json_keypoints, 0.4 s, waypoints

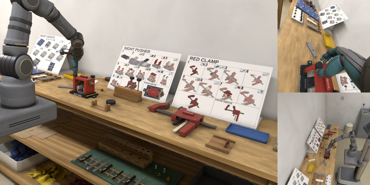R 448 100 123, 0 -1 -100, 67 74 -1, 29, tips 13 19 104, 20 60 105, 5 60 105. Base. Camera -444 -924 422, 80 53 -28, 57 -82 7
{"arm": {"points": [448.8, 101.0, 243.4, 432.1, 81.5, 123.7, 464.8, 117.7, 123.2], "thumb": [12.8, 18.7, 104.1], "index": [19.8, 60.1, 105.2], "middle": [4.9, 60.1, 105.0]}, "base": [0.0, 0.0, 0.000]}

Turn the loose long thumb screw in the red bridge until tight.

{"arm": {"points": [449.4, 99.5, 239.0, 447.6, 74.7, 119.1, 451.4, 123.4, 118.9], "thumb": [12.1, 17.9, 104.1], "index": [19.9, 59.7, 105.2], "middle": [5.0, 60.1, 104.9]}, "base": [0.1, -0.1, 0.000]}
